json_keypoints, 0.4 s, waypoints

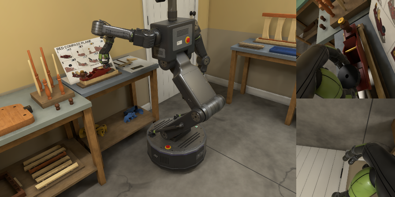R 181 -362 434, 81 -59 4, 15 13 -98, 70, tips 15 5 124, 24 89 125, 6 90 126, -10 40 66, -22 39 60. L 451 310 887, 0 -1 -100, 22 -98 1, 47, tips 15 -16 125, 24 -78 125, 6 -78 125, -10 -42 56, -22 -42 51. Base. Camera -1033 1173 1443, 67 -57 -48, -68 -73 -7
{"right": {"points": [84.5, -290.9, 429.3, 174.5, -367.7, 478.3, 188.0, -355.6, 390.4], "thumb": [14.8, 4.6, 124.3], "index": [23.9, 89.2, 125.5], "middle": [6.1, 89.5, 125.6], "ring": [-9.9, 40.2, 66.0], "little": [-21.6, 38.8, 59.9]}, "left": {"points": [450.7, 310.8, 1006.5, 458.0, 277.1, 886.8, 443.4, 342.3, 886.2], "thumb": [15.2, -16.5, 124.5], "index": [24.0, -78.1, 125.3], "middle": [6.0, -78.3, 125.3], "ring": [-10.1, -42.1, 56.2], "little": [-21.8, -41.7, 51.2]}, "base": [0.0, 0.0, 0.000]}

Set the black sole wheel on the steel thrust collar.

{"right": {"points": [84.5, -290.9, 429.3, 174.6, -367.7, 478.2, 188.0, -355.6, 390.4], "thumb": [14.9, 4.2, 124.6], "index": [23.8, 89.2, 125.8], "middle": [6.1, 89.8, 125.5], "ring": [-10.0, 40.3, 65.8], "little": [-21.4, 38.8, 59.9]}, "left": {"points": [450.1, 312.8, 1000.4, 453.7, 284.7, 880.9, 442.1, 335.4, 880.0], "thumb": [16.9, -37.2, 120.5], "index": [22.6, -66.8, 123.6], "middle": [6.0, -68.2, 123.1], "ring": [-10.6, -41.7, 56.7], "little": [-21.1, -41.0, 51.7]}}
